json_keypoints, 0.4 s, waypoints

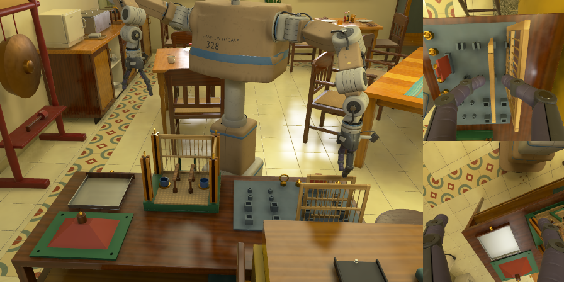R 345 -302 329, -1 -1 -100, 0 100 -1, 126, tips 0 -74 146, 0 74 147. L 385 591 212, 0 0 -100, 89 45 0, 22, tips 0 20 146, 0 -19 147. Base. Camera 1468 713 854, -77 -44 -47, -49 87 -1
{"right": {"points": [345.7, -301.5, 448.5, 345.1, -375.3, 329.0, 345.0, -229.2, 328.1], "thumb": [0.0, -74.4, 146.1], "index": [0.0, 73.7, 146.7]}, "left": {"points": [385.5, 590.5, 332.3, 404.4, 600.0, 212.3, 366.5, 581.0, 212.3], "thumb": [0.0, 19.7, 146.0], "index": [0.0, -19.3, 146.7]}, "base": [0.0, 0.0, 0.000]}

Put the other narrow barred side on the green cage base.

{"right": {"index": [0.0, 73.6, 146.8]}, "left": {"points": [384.7, 587.8, 332.9, 403.5, 597.1, 212.9, 365.6, 578.4, 213.0], "thumb": [0.0, 19.6, 145.9]}}
